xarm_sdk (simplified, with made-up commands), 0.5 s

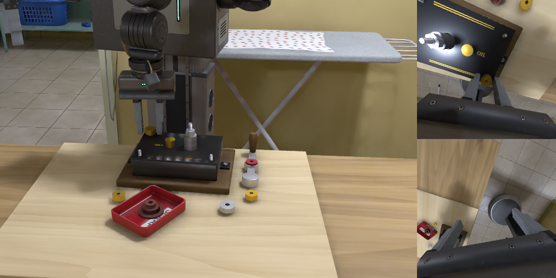R 457 -192 1138, 1 1 -100, -73 -68 -1, 110. L 478 118 962, 0 0 -100, 26 -97 0, 30. Base. Camera 1326 458 1390, -87 -22 -45, -25 97 1
right.set_servo_cartesian([456.9, -192.5, 1137.6, -179.5, 0.0, -46.9])
right.set_gripper_position(850)
left.set_servo_cartesian([477.9, 118.3, 961.6, -179.8, 0.0, 14.8])
left.set_gripper_position(228)
base.move(0.0, 0.0, 0.0)

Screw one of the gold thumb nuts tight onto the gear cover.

right.set_servo_cartesian([457.0, -192.4, 1137.5, -179.5, 0.0, -46.9])
left.set_servo_cartesian([477.6, 118.4, 961.3, -179.7, 0.1, 78.8])
base.move(0.1, 0.0, 0.0)
